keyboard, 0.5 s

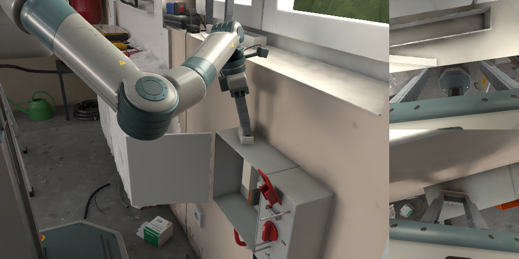R 149 389 834, 26 97 0, -1 0 -100, 49. L 81 146 1144, 0 100 0, 39 0 -92, 128. Camera 1369, 0 43 90, 100 -1 0

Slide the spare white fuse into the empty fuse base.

R> a6 r16 s6 k3 q6 l3 x10
